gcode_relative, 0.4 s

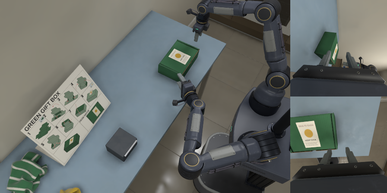R 530 -370 162, 0 0 -100, -13 -99 0, 45. L 526 -47 137, 66 -72 -21, 15 -15 98, 50. Base. Camera 360 784 1284, 22 -48 -85, -91 -41 0

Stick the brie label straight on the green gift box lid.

T1 G91 G1 X-10.0 Y-51.2 Z12.9 A0.0 B0.0 C0.0 S50.4
T2 G91 G1 X0.1 Y-0.4 Z-0.1
